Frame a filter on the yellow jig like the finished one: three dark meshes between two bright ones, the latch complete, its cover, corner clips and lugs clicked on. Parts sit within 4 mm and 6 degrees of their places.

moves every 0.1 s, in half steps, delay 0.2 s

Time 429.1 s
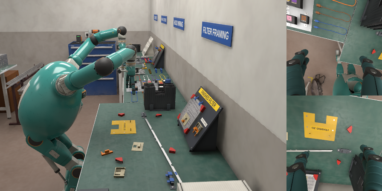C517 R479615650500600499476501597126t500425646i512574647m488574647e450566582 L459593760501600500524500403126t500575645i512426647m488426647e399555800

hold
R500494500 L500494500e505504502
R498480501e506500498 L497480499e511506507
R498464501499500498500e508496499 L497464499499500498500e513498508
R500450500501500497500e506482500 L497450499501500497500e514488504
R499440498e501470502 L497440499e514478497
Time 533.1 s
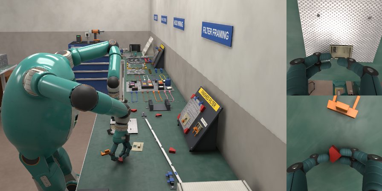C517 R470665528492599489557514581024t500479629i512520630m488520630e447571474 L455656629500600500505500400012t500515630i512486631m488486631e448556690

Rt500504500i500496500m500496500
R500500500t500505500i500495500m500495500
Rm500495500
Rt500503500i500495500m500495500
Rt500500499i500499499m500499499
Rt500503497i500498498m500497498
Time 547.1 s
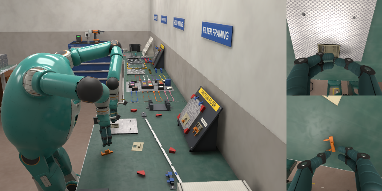C517 R451651544505600492545490411017t500482645i512517646m488516646e452566480 L455656620500600500506500400001t500510629i512492630m488492631e452555681

hold
R500500500500500500500
R500500500 L502502501
L507512499
L513524500
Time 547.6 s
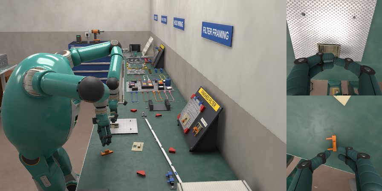C517 R450651545505600492552490415018t500482646i512517646m488517646e452566481 L455656620500600500506500400001t500510629i512492630m488492631e453555681

L513530500
L512528500
L507522499
L502518501
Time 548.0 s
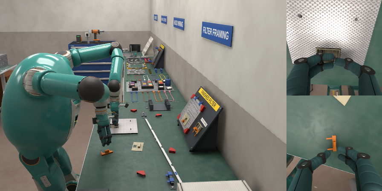C517 R450651545505600492552490415018t500482646i512517646m488517646e452566481 L457660620500600500506500400001t500510629i512492630m488492631e453558681

hold
hold
L500500500
Lt500496498i500503499m500503499
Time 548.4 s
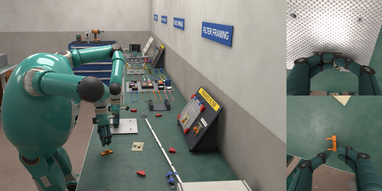C517 R450651545505600492552490415018t500482646i512517646m488517646e452566481 L458664620500600500506500400001t500510629i512492630m488492631e454561680

Lt500499499i500501499m500501499
Lt500501500i500499500m500499500
Lt500503500i500498500m500498500
Lt500504500i500496500m500496500
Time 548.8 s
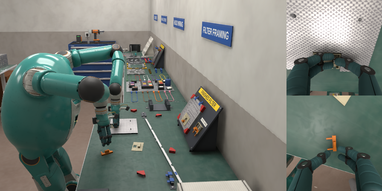C517 R450651545505600492552490415018t500482646i512517646m488517646e452566481 L458664620500600500506500400001t500510630i512491631m488492631e454561680

Lt500504500i500495500m500495500
Lt500503500
hold
L500498500
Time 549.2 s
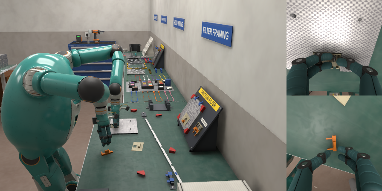C517 R450651545505600492552490415018t500482646i512517646m488517646e452566481 L458664620500600500506500400009t500514629i512488630m488488631e454561680

L496486500
L489472499
L487464500
L487466500e494470503
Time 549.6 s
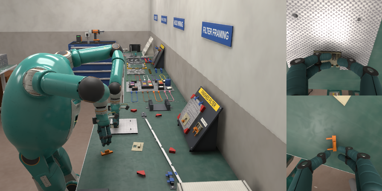C517 R450651545505600492552490415018t500482646i512517646m488517646e452566481 L457662620500600500506500400012t500515629i512486631m488486631e454561680

L492480498
L498494499
hold
hold
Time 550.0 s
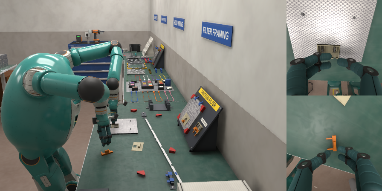C517 R450651545505600492552490415018t500482646i512517646m488517646e453566481 L455656620500600500506500400012t500515629i512486631m488486631e453555681

R507512499
R513526498
R513536498500498500500
R512538500
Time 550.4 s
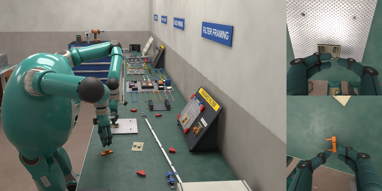C517 R451653545505600492552490415018t500482646i512517646m488517646e453566481 L455656620500600500506500400012t500515629i512486631m488486631e453555681

R506534501
R502526501
R500514500
hold
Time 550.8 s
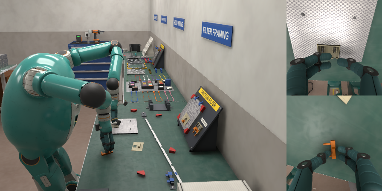C517 R453660545505600492553490416018t500482646i512517646m488517646e453572481 L455656620500600500506500400012t500515629i512486631m488486631e453555681

hold
Rt500505500i500496500m500496500
hold
Rt500506500i500496500m500496500
Rt500506500i500495500m500495500
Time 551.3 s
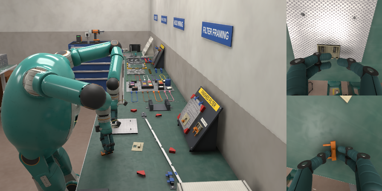C517 R453661545506600492553490416016t500483646i512516646m488516646e454573482 L455656620500600500506500400012t500515629i512486631m488486631e453555681

Rt500506500
Rt500503500i500495500m500495500
Rt500504498i500498499m500498499
Rt500510495i500493497m500493497
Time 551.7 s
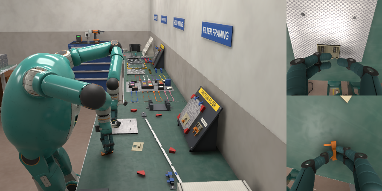C517 R453661545506600492553490416005t500489646i512512647m488512647e454573482 L455656620500600500506500400012t500515629i512486631m488486631e453555681

Rt500516492i500489495m500489495
Rt500516492i500488495m500488495
Rt500516492i500487495m500488495
hold
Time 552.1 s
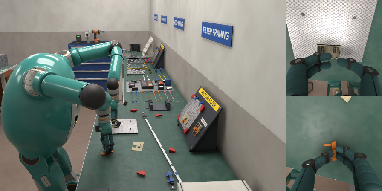C517 R453661545506600492553490416003t500491645i512511647m488511646e454573482 L455656620500600500506500400012t500515629i512486631m488486631e453555681

hold
R500484500 L500496516
R501470503 L502492538
R500464516500494500500 L507486567
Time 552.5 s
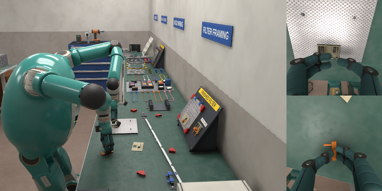C517 R453660545505600492553490416003t500491645i512511647m488511646e453572481 L455656621500600500506500400012t500515629i512486631m488486631e452555682

R499468536499486502500 L508480591
R499480565499474502500e537490561 L509478605e429472584
R500492589500464500500e549500586 L507478609e422472581
R497498601500458500500 L510476608e418478576
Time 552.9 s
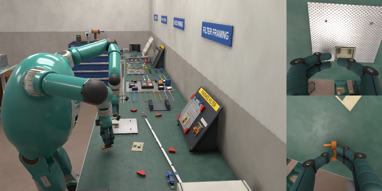C517 R453654550506600492559490420003t500491645i512511647m488511646e455569484 L457653636500600500506500400012t500515629i512486631m488486631e445552693

R495500605500456500500 L508478607e415486568
R497498606501456498500 L510476608e413488560
R496496607501456498500 L509474609e413490551
R495502606502456501500 L506480610e420498543
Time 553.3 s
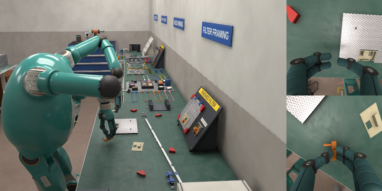C517 R453653572508600494581490442003t500491645i512511647m488511646e465570505 L459647660500600500506500400012t500515629i512486631m488486631e427548710

R498498608502454501500 L510476608e421498537
R497498606500454500500 L510476603e435498524
R497498606501456498500 L508478598
R498498597503460499500 L506484576
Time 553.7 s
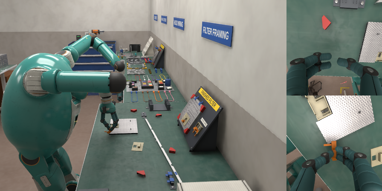C517 R452653595509600497596491472003t500491645i512511647m488511646e469572527 L460643683500600499506499400012t500515629i512486631m488486631e409547719

R498500588502464501500 L505492550
R500498564500472500500 L503494524
R500500538501484498500
R500500516503492499500
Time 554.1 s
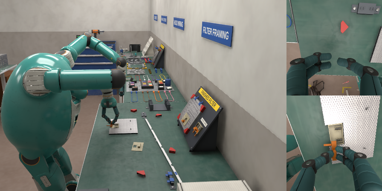C517 R451653616509600500600491500003t500491645i512511647m488511646e467573546 L461640697500600500506500400012t500515629i512486631m488486631e400547722

R500500504 L501500498
R500500500500500500500
R500500500
hold
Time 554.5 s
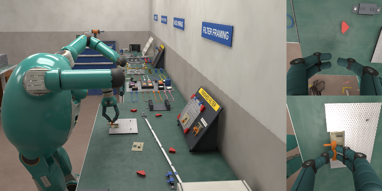C517 R451653619509600501599491506003t500491645i512511647m488511646e466573550 L461639698500600500506500400012t500515629i512486631m488486631e400547722

R501506507
R501512514502498501500
R500518521
R502520522503498499500
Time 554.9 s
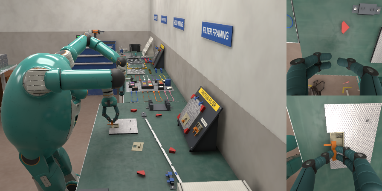C517 R451654620509600501599491506003t500491645i512511647m488511646e466573551 L461639698500600500506500400012t500515629i512486631m488486631e400547722

R501520514
R500516504
R500508500
R500504500
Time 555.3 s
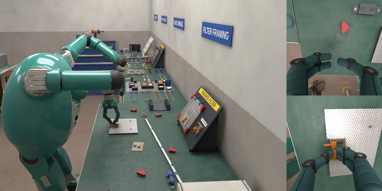C517 R452658624509600502599491507003t500491645i512511647m488511646e465576554 L461639698500600500506500400012t500515629i512486631m488486631e400547722

R500506500
R499508502
R499510502
R500512500
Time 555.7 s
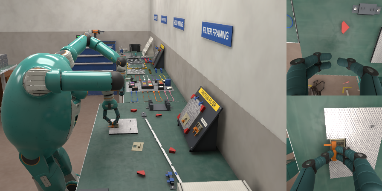C517 R452659624509600502599490507003t500491645i512511647m488510646e465577554 L461639698500600500506500400012t500515629i512486631m488486631e400547722

R501510498t500514493i500486494m500488495
Rt500511495i500489495m500491496
Rt500504499i500496499m500497499
Rt500499500i500501500m500501500
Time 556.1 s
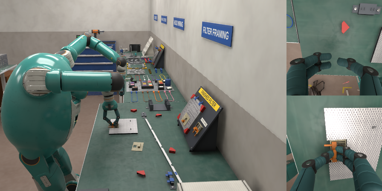C517 R452660624509600503599490507003t500491645i512511647m488511646e465578554 L461639698500600500506500400012t500515629i512486631m488486631e400547722

Rt500498500i500502500m500502500
Rt500497500i500503500m500503500
Rt500497500i500503500m500503500
hold
Rt500497500i500501500m500501500
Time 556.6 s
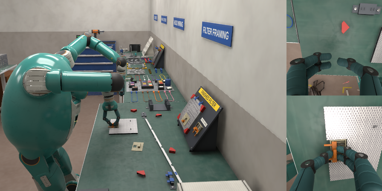C517 R452661624509600502599490507008t500488645i512514647m488513646e465579554 L461639698500600500506500400012t500515629i512486631m488486631e400547722

R500498500i500499500
R500486500
R500472500t500499500i500499499
R499464502
R499466502
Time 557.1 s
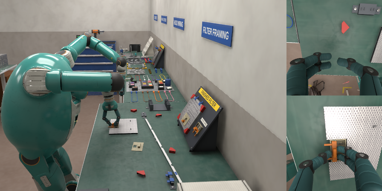C517 R452660624509600502599491507013t500485645i512515647m488515646e465578554 L461639698500600500506500400012t500515629i512486631m488486631e400547722

R500480500
hold
R500498500
hold
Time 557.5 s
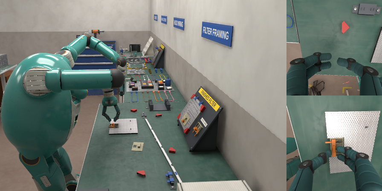C517 R452653624509600502599490507013t500485646i512514646m488515646e465574553 L461639698500600500506500400012t500515629i512486631m488486631e400547722

R500500500
hold
Lt500502502i500498502m500498502
Lt500515512i500485511m500485511
Lt500535518i500463518m500463518
Lt500550514i500451514m500451514
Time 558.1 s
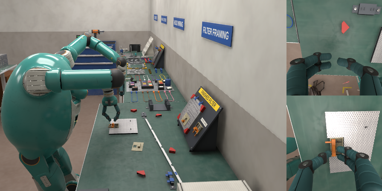C517 R452653624509600502599490507013t500485646i512514646m488515646e465574553 L461639698500600500506500400012t500515630i512486631m488486631e400547722

Lt500544505i500455505m500455505
Lt500529498
Li500487497m500487497
Li500495499
